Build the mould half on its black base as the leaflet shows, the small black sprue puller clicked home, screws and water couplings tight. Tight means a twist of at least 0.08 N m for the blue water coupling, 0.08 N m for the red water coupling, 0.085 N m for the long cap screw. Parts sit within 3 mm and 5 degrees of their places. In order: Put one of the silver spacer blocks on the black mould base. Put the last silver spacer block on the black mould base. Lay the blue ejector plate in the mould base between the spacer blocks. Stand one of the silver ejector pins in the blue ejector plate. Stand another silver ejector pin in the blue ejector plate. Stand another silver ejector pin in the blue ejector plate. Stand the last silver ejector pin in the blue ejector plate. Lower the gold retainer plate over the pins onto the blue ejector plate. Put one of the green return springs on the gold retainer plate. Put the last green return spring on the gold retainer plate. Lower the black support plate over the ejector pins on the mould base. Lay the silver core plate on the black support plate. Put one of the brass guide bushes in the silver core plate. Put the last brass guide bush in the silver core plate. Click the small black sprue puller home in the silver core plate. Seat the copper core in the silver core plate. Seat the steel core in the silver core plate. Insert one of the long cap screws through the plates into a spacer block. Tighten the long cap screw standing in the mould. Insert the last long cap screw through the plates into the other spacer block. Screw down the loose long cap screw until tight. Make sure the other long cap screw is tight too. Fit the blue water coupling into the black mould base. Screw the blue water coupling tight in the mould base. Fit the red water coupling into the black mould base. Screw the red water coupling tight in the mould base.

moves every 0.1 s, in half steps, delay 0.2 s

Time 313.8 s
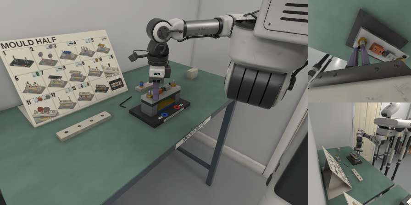C531 R504584396499600500505500600009e594524417

R497500492500602500500
R495500491500620500500
R493500493500626500500
R492500495500626500500
R492500497500618500500
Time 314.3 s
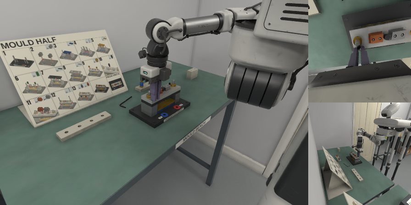C531 R504584394499600501580501560009e592516416

R494500497500576500500
R498500500500532500500
hold
hold
R500500500500500500510
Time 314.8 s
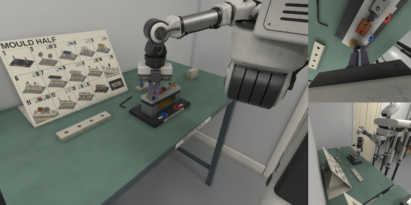C531 R502584394499600501600501508009e590510415

R500500500500498500505
R500500500500486500500
R502500500500468500500e506520505
R506500501500430500500
R508500503500396500500
R508500505500378500500
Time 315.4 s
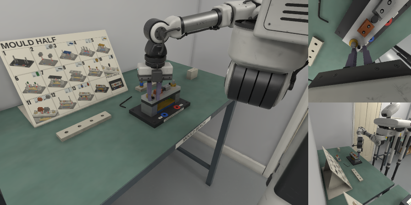C531 R503584394499600501595501532014e591514416

R505500507500376500500
R505500509500374500500
R503500508500382500500
R501500506500424500500
R500500502500470500500
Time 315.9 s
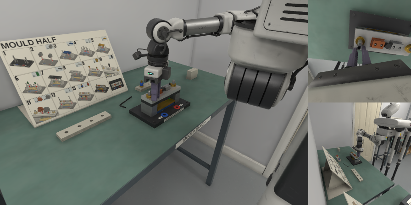C531 R504584396498600500526500596014e593521416

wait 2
R500500500500500500486
R500500500500502500500
R500500498500514500500
R500500498500530500500
R499500494500566500500
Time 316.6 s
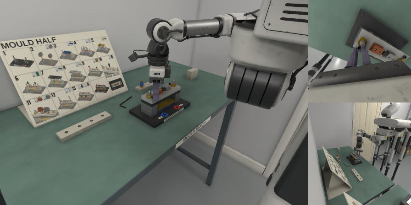C531 R504584396498600500504500600014e594523417

R497500492500602500500e492476497
R495500491500622500500e490470497
R495500493498626500500e488466495
R492500495498626500500
R492500495500618500500e486468497
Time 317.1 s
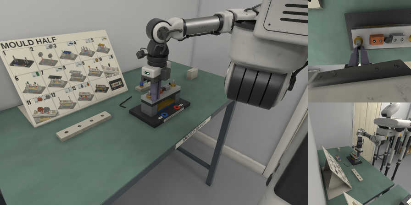C531 R504584395498600501564500576008e593518416

R494500497500576500500
R498500498500530500500
hold
hold
R500500498500500500510
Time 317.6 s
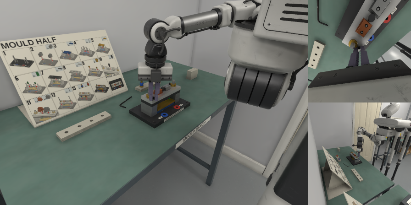C531 R502584394498600501600501509008e590512415

R500500498500498500506
R500500498500486500500
R502500500498468500500
R506500503500430500500
R508500505500396500500
R508500505500378500500
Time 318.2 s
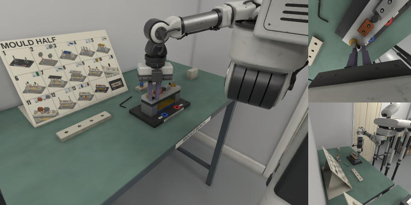C531 R503584394499600500597501523014e591512415

R505500507500376500500
R505500509500374500500
R503500508500382500500
R501500506500424500500
R500500502500470500500
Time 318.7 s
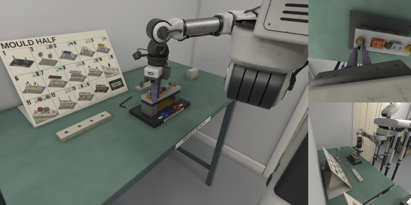C531 R504584396499600500526500596014e593520416

R500500500500494500500
hold
hold
R500500500500502500486
R500500500500504500500
R500500498500514500500
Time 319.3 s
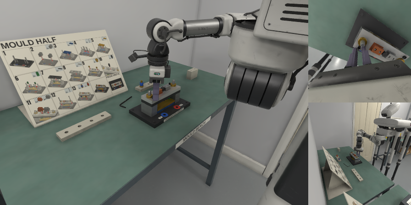C531 R504584396499600500503500600014e594523417

R500500498500530500500e498498500
R498500496500568500500
R497500492500602500500
R495500491500620500500
R493500493500624500500
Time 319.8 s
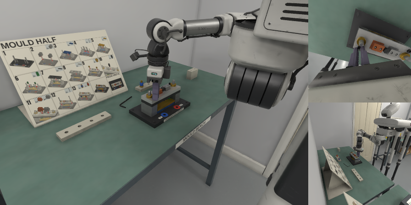C531 R504584396498600500527500596008e594522416

R492500495500626500500e486468497
R492500495500618500500
R494500497500578500500
hold
hold
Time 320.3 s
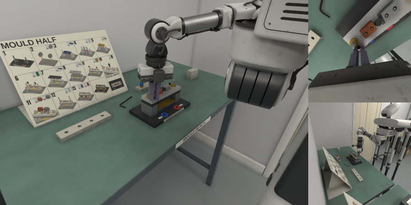C531 R503584394498600501598501522008e591513415

hold
R500500500500500500510
R500500500500498500506
R500500500500488500500
R502500500500468500500
R506500501500432500500
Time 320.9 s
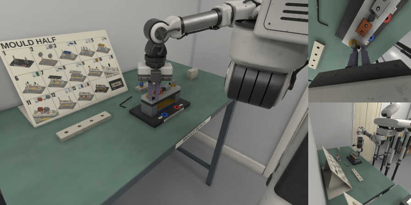C531 R502584394499600501599501512014e590512415

R508500503500398500500
R508500505500378500500
R505500507500374500500e510540505
R505500509500374500500
R503500508500382500500
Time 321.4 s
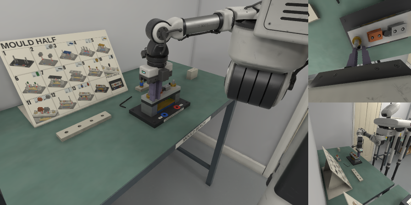C531 R504584395498600501565501576014e592517416

R501500506500424500500
R500500502500470500500
hold
R500500500500500500500
hold
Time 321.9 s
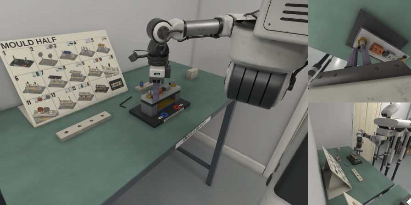C531 R505584396498600500504500600014e594523417

R500500500500500500486
hold
R500500500500502500500
R500500498500514500500
R500500496500532500500
R499500494500568500500
R497500492500602498500
R495500491500620500500e490468497
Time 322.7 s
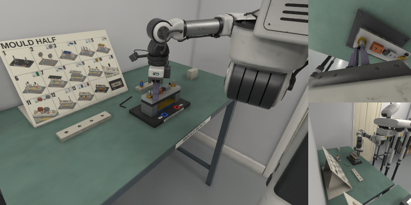C531 R504584396498600500514500599009e594522416

R493500493500624500500e488474499
R492500495500626500500e488470497
R492500497500618500500
R494498497500576500500
R498498500500530500500
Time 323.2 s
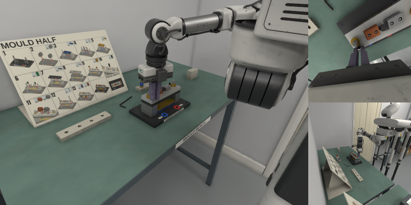C531 R503584394499600501591501541009e591515416

hold
R500498500500500500500
R500498500500500500510
R500498500500500500505
hold
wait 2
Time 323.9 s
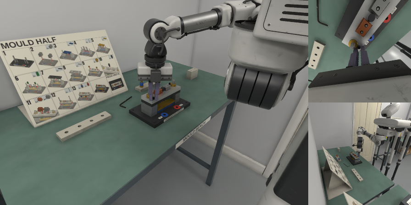C531 R502584394499600501600501508009e590512415

hold
hold
R500500502500496500500
R500498502500484500500
R502498504500446500500
R506500503500408500500
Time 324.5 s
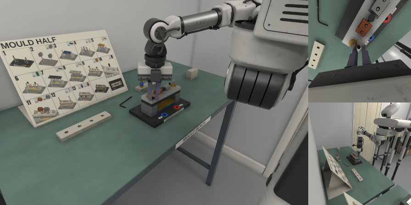C531 R502584394499600501599501511014e590512415

R506500503500388500500
R506500505500384500500
R504500504500384500500
R503500506500390500500
R502500504500428500500
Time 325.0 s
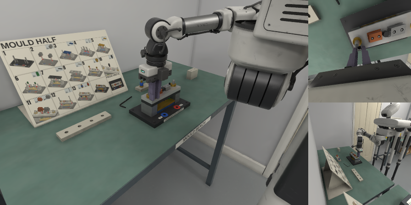C531 R504584395499600501558500581014e593519416

hold
hold
hold
R500500500500500500486
R502500500500502500500
R500500500500506500500
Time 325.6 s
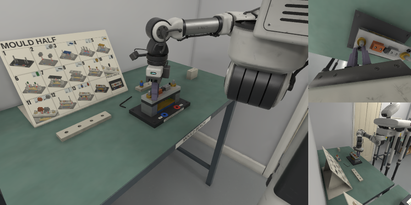C531 R504584396498600500520500598014e593522417

R500500498500514500500
R498502498500546500500e496492500
R498500496500578500500
R496500496500598500500
R496500496500602500500
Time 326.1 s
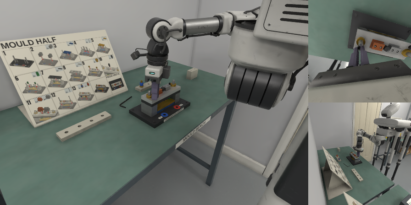C531 R504584396498600500534500594007e593521416

R494500495500602500500e490478499
R494500497500594500500
R496500498500560500500
R498500500500524500500
hold
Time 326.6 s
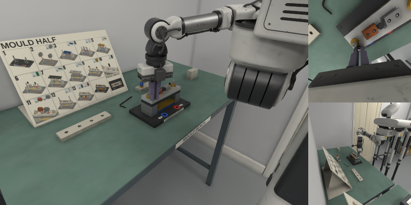C531 R503584394499600501594501535007e591514416

R500500500
R500500500500500500510
R500500500500500500506
hold
R500500500500496500500
R500500500500484500500
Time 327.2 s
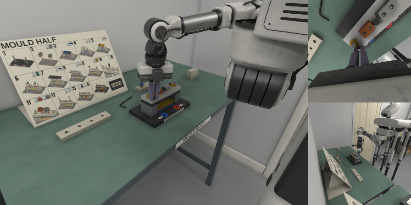C531 R503584394499600501597501525013e591513416

R502500500500452500500
R504500502500420500500
R506500505500404500500
R506502505500400500500
R504500504500398500500
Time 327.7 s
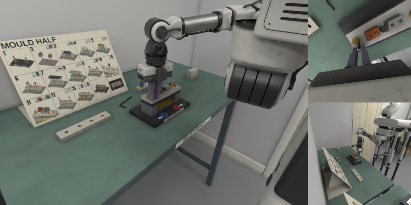C531 R503584395499600501574501567013e592517416

R502500504500404500500
R502500504500438500500
hold
hold
hold
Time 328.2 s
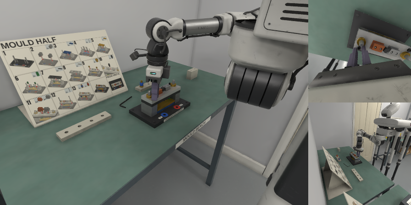C531 R504584396498600500520500598013e593522417

R500500500500500500486
R500500498500502500500
R500500498500506500500
R498500498500514500500
R498500496500546500500
R496500496500578500500
R496500496498598500500e494480497
